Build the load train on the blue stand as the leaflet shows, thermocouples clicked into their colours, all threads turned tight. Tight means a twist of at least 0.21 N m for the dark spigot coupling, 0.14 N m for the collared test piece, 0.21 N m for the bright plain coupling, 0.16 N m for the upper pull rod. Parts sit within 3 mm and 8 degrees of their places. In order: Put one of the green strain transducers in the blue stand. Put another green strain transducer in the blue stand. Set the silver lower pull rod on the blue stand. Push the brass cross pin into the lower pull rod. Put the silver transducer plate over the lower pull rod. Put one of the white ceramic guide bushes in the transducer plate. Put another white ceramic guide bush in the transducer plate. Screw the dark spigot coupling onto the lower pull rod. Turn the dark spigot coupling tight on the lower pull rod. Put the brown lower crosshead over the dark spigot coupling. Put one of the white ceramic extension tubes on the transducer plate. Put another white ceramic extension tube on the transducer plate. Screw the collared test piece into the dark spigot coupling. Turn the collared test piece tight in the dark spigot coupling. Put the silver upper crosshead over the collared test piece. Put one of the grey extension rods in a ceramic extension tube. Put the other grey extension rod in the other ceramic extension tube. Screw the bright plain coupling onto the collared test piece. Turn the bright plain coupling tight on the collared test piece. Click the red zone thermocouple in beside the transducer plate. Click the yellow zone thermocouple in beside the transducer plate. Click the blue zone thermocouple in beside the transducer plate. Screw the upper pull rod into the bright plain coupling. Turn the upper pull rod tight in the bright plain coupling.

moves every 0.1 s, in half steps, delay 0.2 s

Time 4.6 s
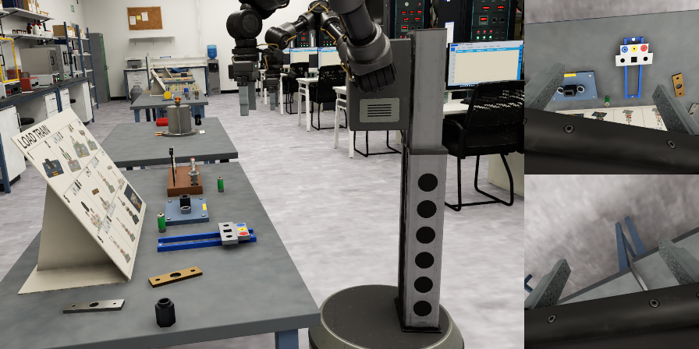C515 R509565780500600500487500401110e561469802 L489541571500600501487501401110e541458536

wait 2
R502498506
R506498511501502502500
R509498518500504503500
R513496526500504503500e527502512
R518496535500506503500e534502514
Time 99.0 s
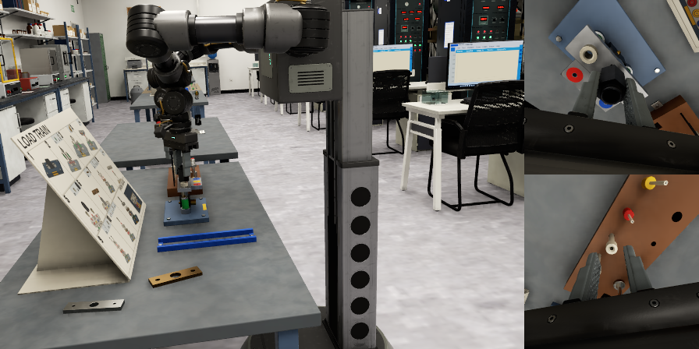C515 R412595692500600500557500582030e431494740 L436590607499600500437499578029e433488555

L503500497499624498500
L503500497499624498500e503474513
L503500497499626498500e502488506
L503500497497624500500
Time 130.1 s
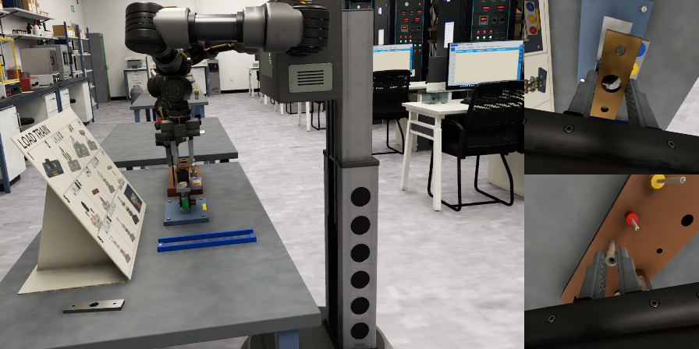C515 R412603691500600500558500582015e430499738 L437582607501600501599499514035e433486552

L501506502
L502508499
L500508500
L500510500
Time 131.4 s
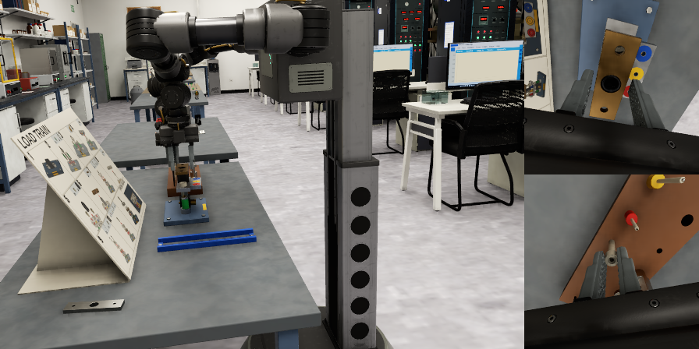C515 R412603691500600500558500582015e430499738 L436586608500600501599500513047e433490552

R500482500 L499476496500498500500
R502460499 L503454488500496500507
R503432497500496500500 L510448458500488500500
R508410494500492500500 L517454425500482500500
R520400477500488500500e503436503 L517470399500478500500
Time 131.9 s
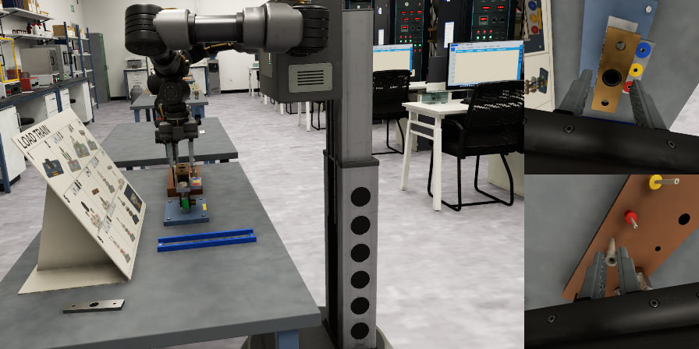C515 R412601691500600500558500582015e431496739 L436583607500600501599499514047e433486551

R534402460500484500500e496434488 L515484391502476499500e526480395
R546412442500482497500e486440473 L509496387500472497500
R552424430500480497500e475446453 L506502390499470498500
R554438418500476497500 L502508388499468498500
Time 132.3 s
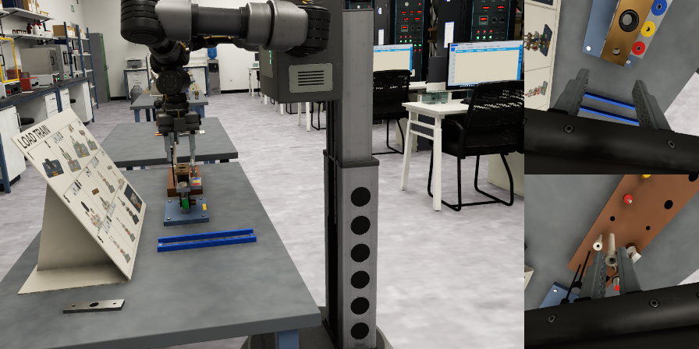C515 R416580687499600500551501586015e431484740 L439575588500600501596500529054e436480532

R553448409502474499500e460444412 L501510389500468500500
R552458402502474499500e461440390 L498514389500468500500
R550464396499474498500e467446383 L494514387498466501500
R544472392499474498500e472462382 L491518389498464501500
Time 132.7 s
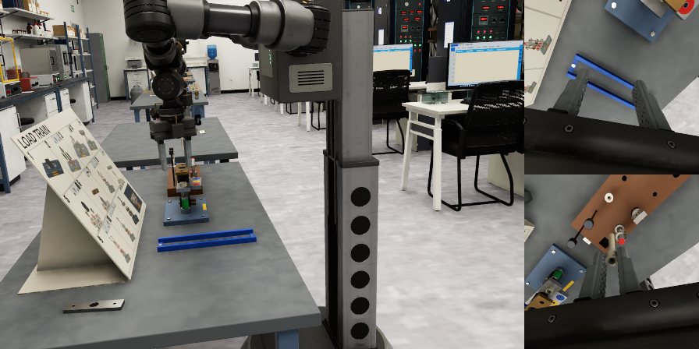C515 R426566671500600500536500593015e425473727 L440576565501600501587499550054e445481509

R538478390499474498500e477474375 L488520392500464500500
R531482388499474498500e484482374 L483522393499464498500
R524488386499474498500e492488378 L480522393500464500500
R517494384500476500500 L480526393498464501500
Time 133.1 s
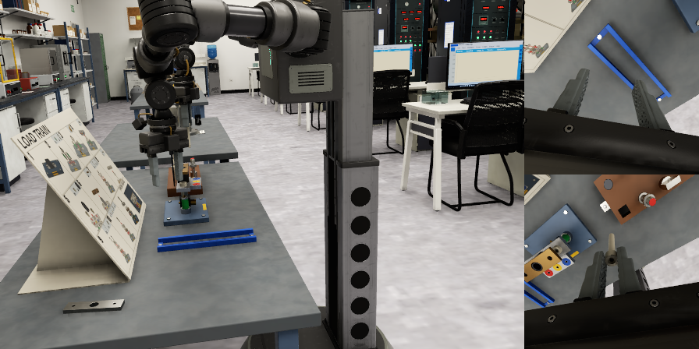C515 R436560649500600500518500598015e419464701 L438579542500600501571499570054e459484491

R513496385500476500500 L479528394498464501500
R505500385500478500500 L476528396498464501500
R498506386499478498500 L471530397498466501500
R490512395497482500500 L468532400498468501500
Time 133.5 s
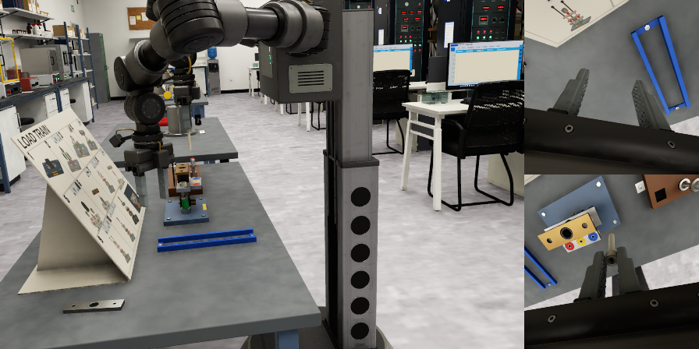C515 R439558628501600501503499600015e418463676 L434584522500600501554499584054e471487480

R485516404498484501500e519512418 L465534399500468500500
R485522427498488501500e519512434 L462536402500468500500
R488524450498492501500 L461540403497468500500
R493516475 L460544409497472500500
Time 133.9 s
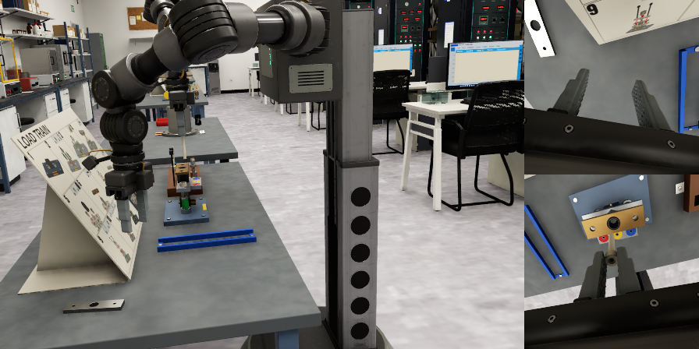C515 R438560603502600501487499599015e421465656 L427592498500600501529499596054e475492476

L458546416498474501500
L458550426498478501500
L464552439498482501500
L473550460498486501500
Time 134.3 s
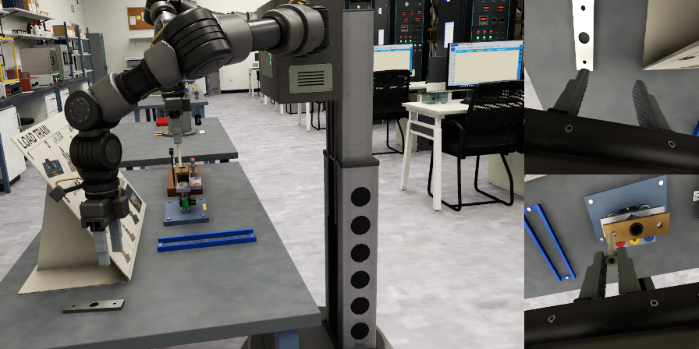C515 R436564596501600500483500599015e423468650 L419601479501600501508499600054e471499480

L484544477498490501500
L494526492
L497508500
hold
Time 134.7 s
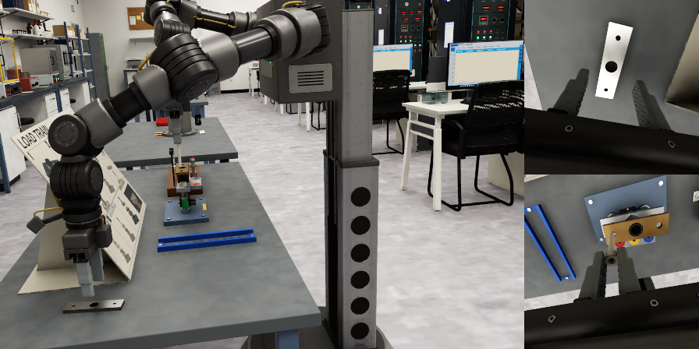C515 R436564596501600500483500599015e423468650 L413611469501600501496499600054e463509489

L500500503498500501500
L498500501
hold
hold
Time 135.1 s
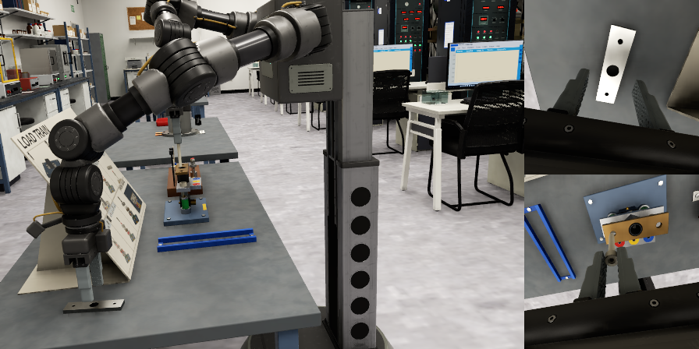C515 R436563596501600500483500599015e423468650 L413612469500600500496500600054e463510489

R503508503
R504516505500500503500
R503520503
R501518502
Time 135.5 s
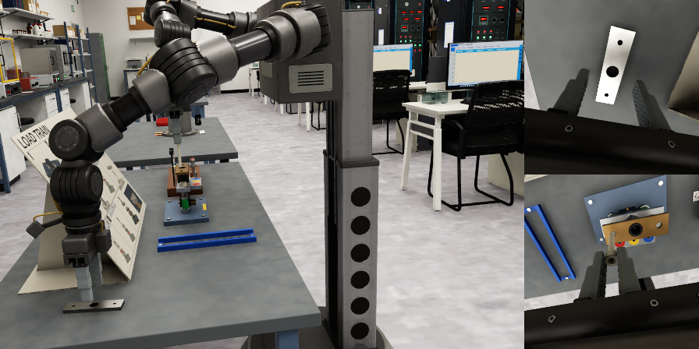C515 R436564596501600500483500599015e423468650 L413612469500600500496500600054e462510489

R500512500
hold
hold
hold
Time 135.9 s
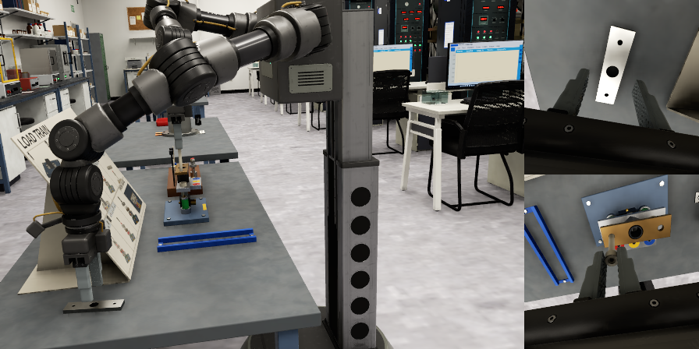C515 R437568597500600500483500599015e422471649 L413612469500600500496500600054e462510489

R501526502
R501550502
R500546500
R500530500
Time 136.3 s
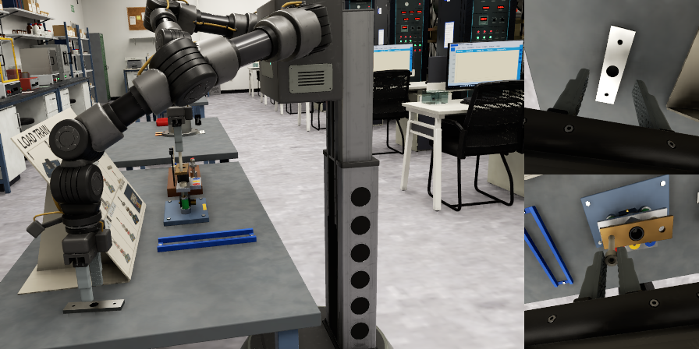C515 R437571597500600500483500599015e422472649 L413612469500600500496500600054e462510489

R500536500
R501548502
R498540501
R498522501
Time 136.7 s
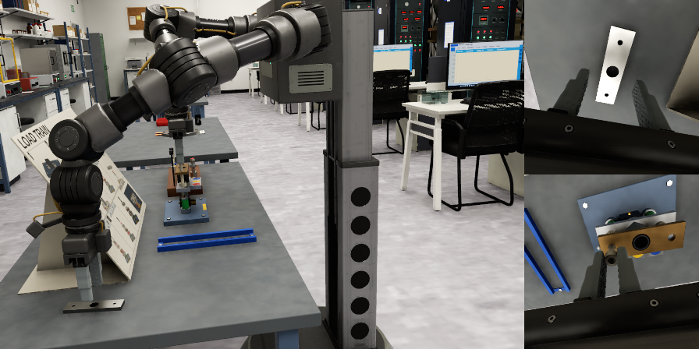C515 R437580597500600500483500599015e421479648 L413612469500600500496500600054e463510489

hold
hold
hold
hold
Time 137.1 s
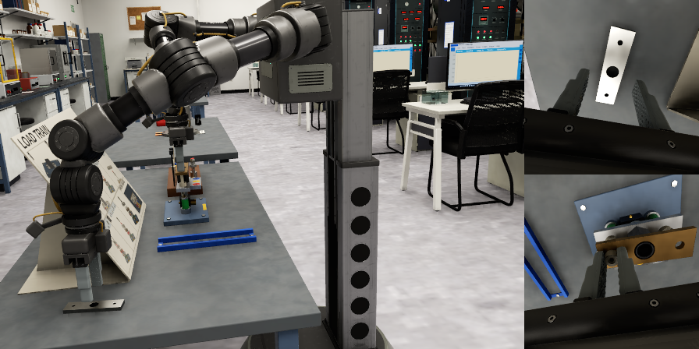C515 R437584597500600500483500599015e421483647 L413612469500600500496500600054e463510489

hold
R500502500500500500511
hold
hold
hold
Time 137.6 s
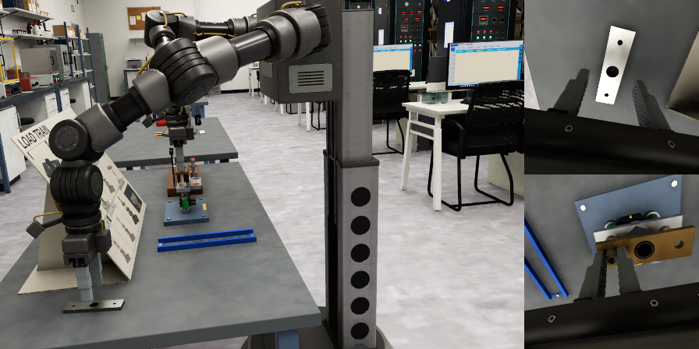C515 R437584597500600500483500599018e421483647 L413612469500600500496500600054e462510489

R501488502
R502468506500498500500
R507456525500492500504
R514456556500482500500
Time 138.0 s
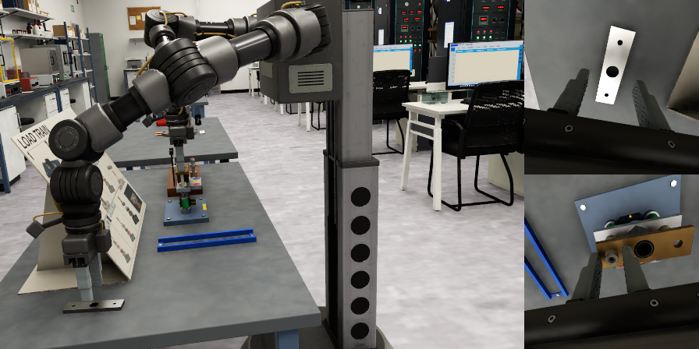C515 R437583597500600500483500599026e421483647 L413612469500600500496500600054e462510489

R516462584500474500500e483456568
R513468602502468499500e481460582
R508474609502464499500e483464591
R501478612502460499500e486468598
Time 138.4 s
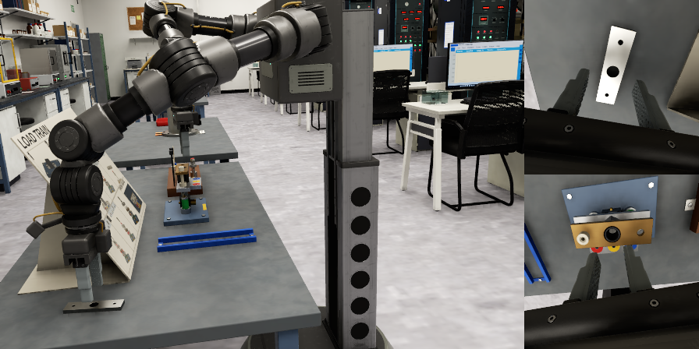C515 R439574609499600500470500595030e419475656 L413612469500600500496500600054e462510489

R494482610502456499500
R486486611502454499500
R476492611500454500500
R469498612500454500500
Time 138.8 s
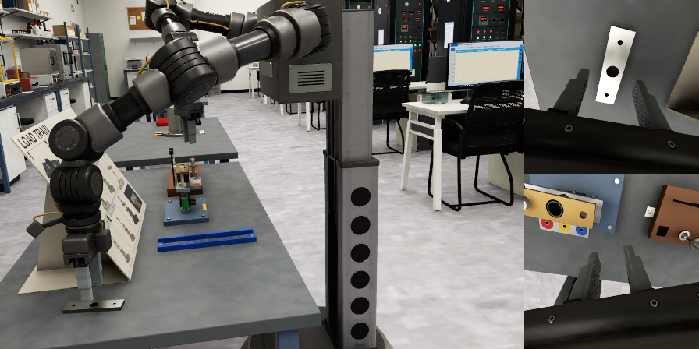C515 R439570632500600500443500582030e416468676 L413612469500600500496500600054e462510489

R463504607502452499500e515500621
R456510602502452499500e521506619
R450520594500454500500e525518611
R445532591500456500500e526528597
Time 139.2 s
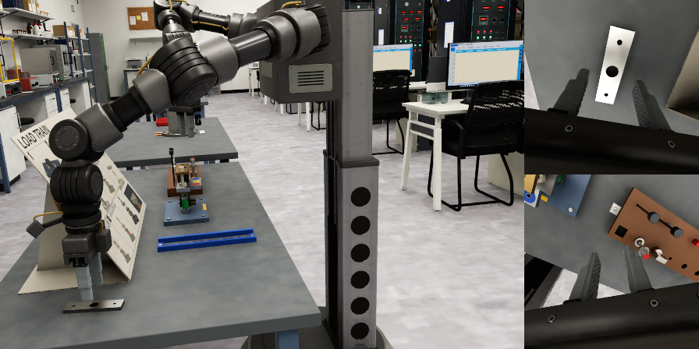C515 R432569655500600500419500558030e418468702 L413612469500600500496500600054e462510489

R441546583500456500500e525540585
R441560573501460502500e520564569
R451570557501466502500e512568547
R463574540501470502500e506562526
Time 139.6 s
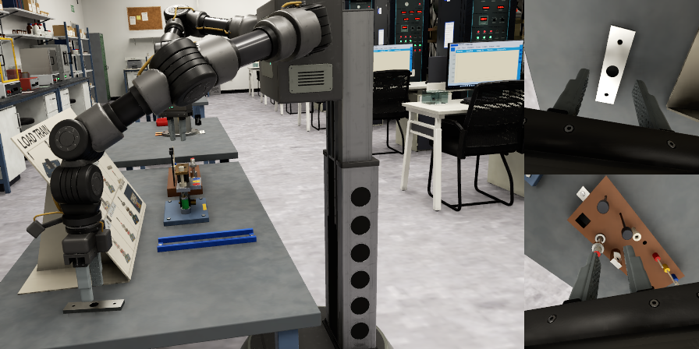C515 R422575671501600500406501534030e423473723 L413612469500600500496500600054e463510489

R478566520500478500500e498546504
R491554508500484500500e497542500
R496536501500490503500e500534503
hold
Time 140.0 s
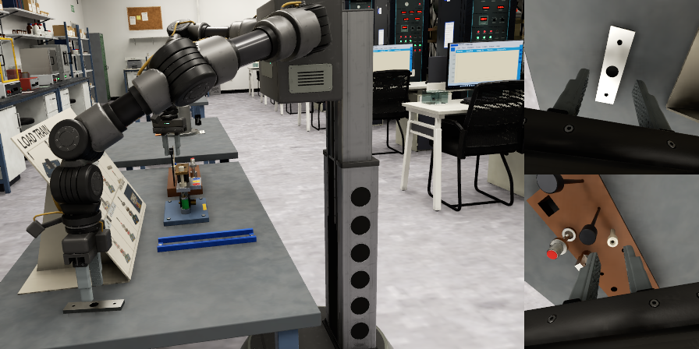C515 R414590680501600500401501513030e425486729 L413612469500600500496500600054e463510489

hold
R502500499500500500500
hold
R502502499
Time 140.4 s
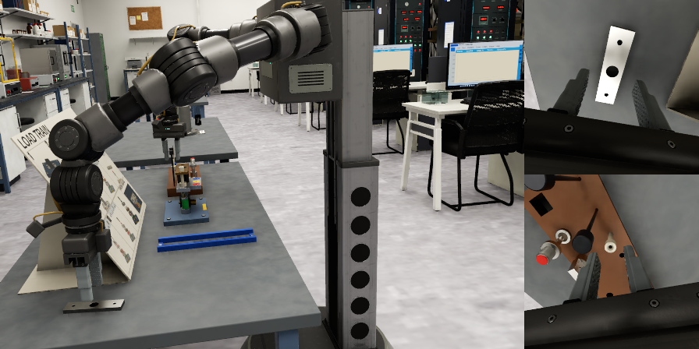C515 R414595681500600500400500509030e425490729 L413612469500600500496500600054e463510489

R502518499
R502532499
R502536499
R500528500
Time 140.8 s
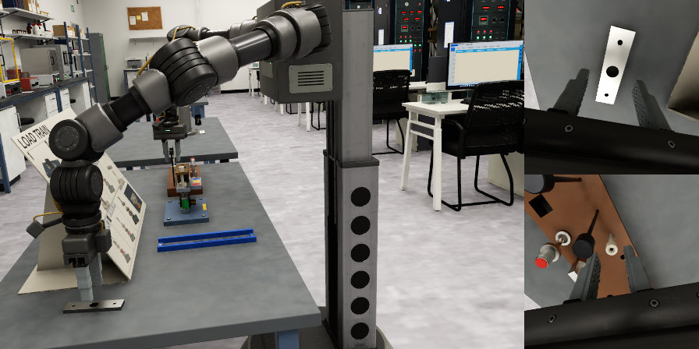C515 R414597680500600500400500509030e424491729 L413612469500600500496500600054e463510489

R500518500
R500510500
R500506500
R500502500
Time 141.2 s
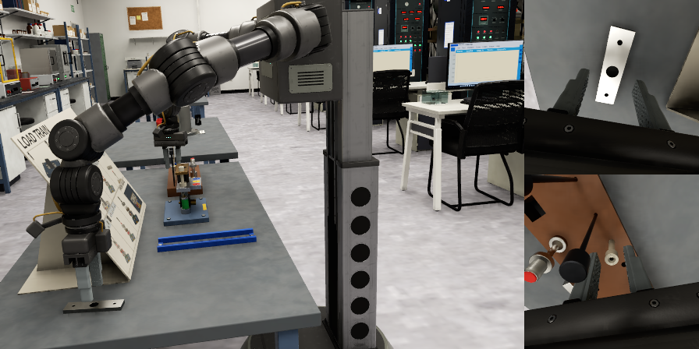C515 R414602680500600500400500509030e424496728 L413612469500600500496500600054e463510489

hold
R500498500500500500470
hold
hold
hold
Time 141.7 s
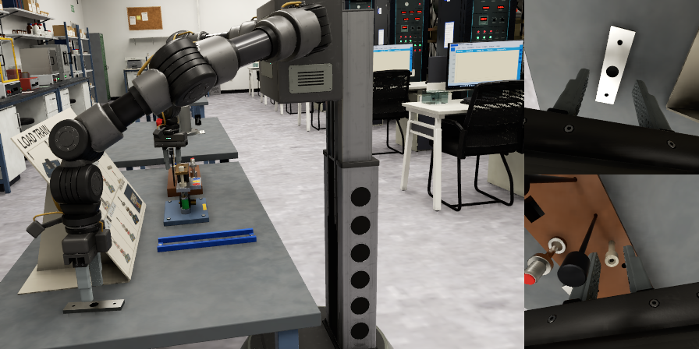C515 R414603680500600500400500509030e424496728 L413612469500600500496500600054e463510489

hold
hold
R500482500
R500462500
R503434497500496500500
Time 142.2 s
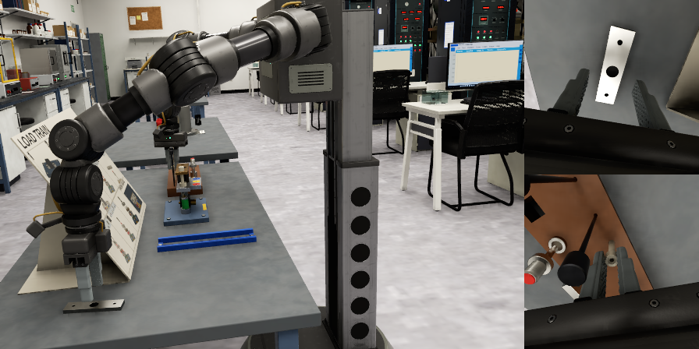C515 R414603680500600500400500509014e424496728 L413612469500600500496500600054e463510489

R507414497500492500500
R518400488500486500500
R534400478500480497500e503424495
R545406464500474497500
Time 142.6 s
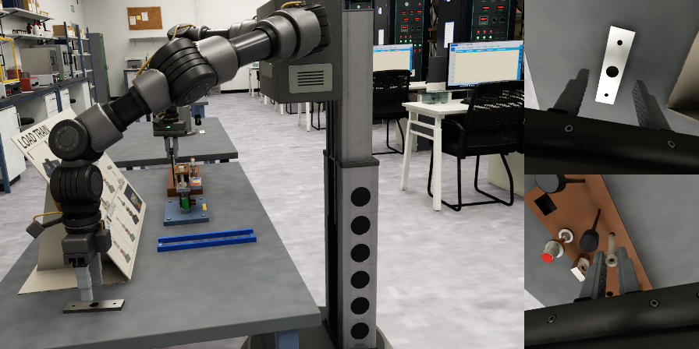C515 R414593680500600500400500507014e425488730 L413612469500600500496500600054e462510489

R555414451502470499500
R561430436502470499500
R561440423502468499500
R556452414500466497500
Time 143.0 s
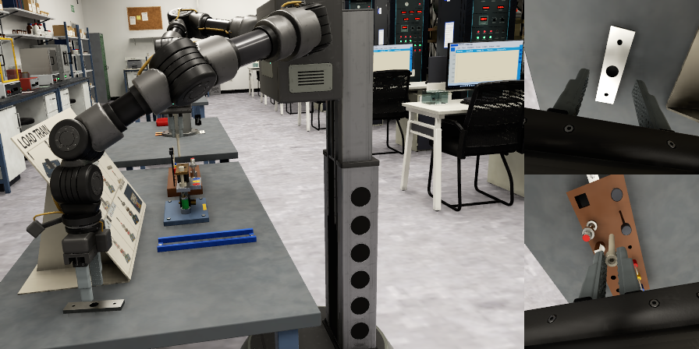C515 R423571673500600500401500489014e425474727 L413612469500600500496500600054e462510489

R549464404499466498500e479458391
R539474395499468498500
R529482389500468500500
R515492388500470500500
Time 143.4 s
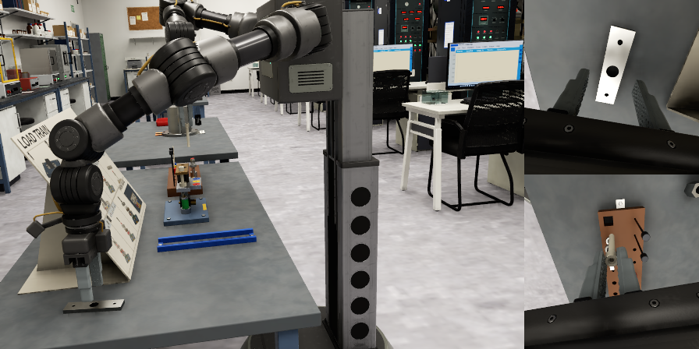C515 R434560656500600500406500466014e420464708 L413612469500600500496500600054e462510489

R505500388500470500500
R493510395499474498500
R485516407497480500500e503512418
R482524433498486501500
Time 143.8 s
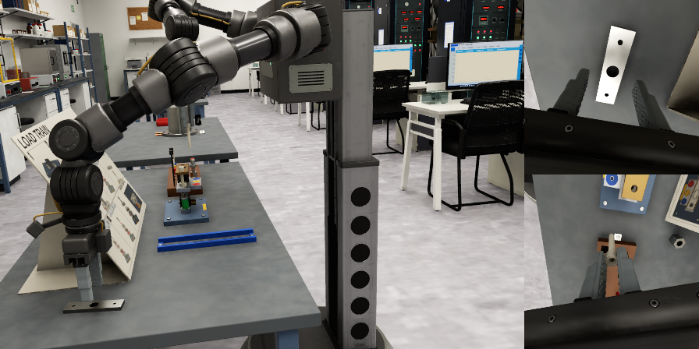C515 R438558632500600501416501446014e418462683 L413612469500600500496500600054e462510489

R485526456498490501500
R491518479
hold
hold
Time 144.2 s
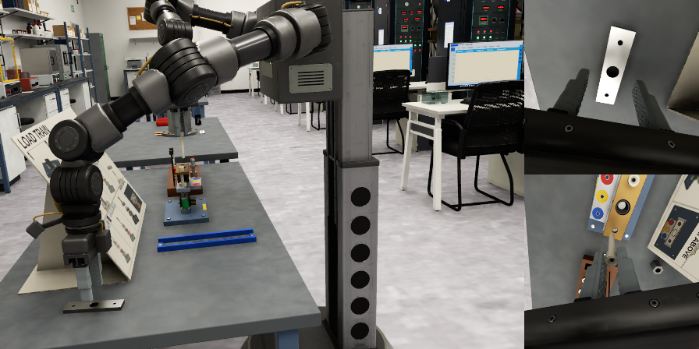C515 R435563617500600501423501436014e418465669 L413612469500600500496500600054e462510489

hold
hold
R500508500
R501514502
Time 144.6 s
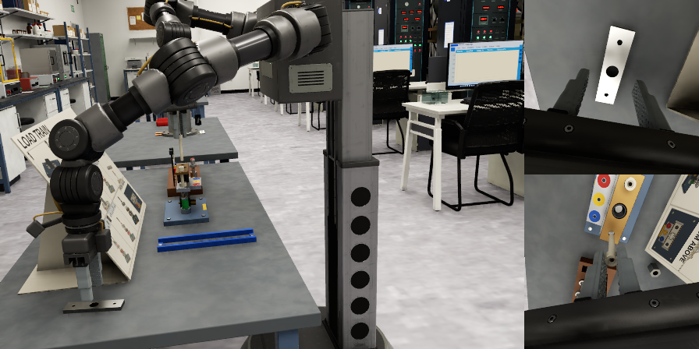C515 R434564616500600500423500436014e418466668 L413612469500600500496500600054e462510489

R501518502
R501518502
R500524500
R500530500
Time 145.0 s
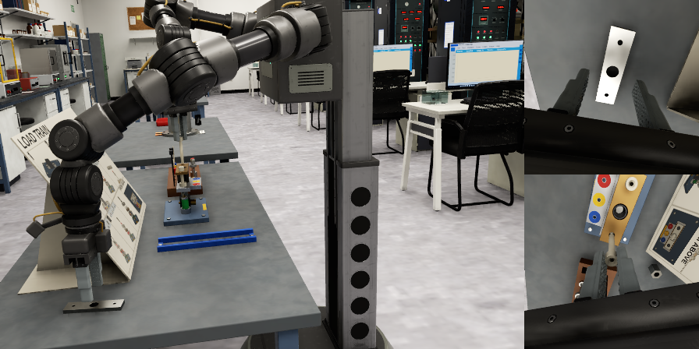C515 R435565616500600500423500436014e418468668 L413612469500600500496500600054e462510489

R500534500
R500532500
R502526499
R501524502
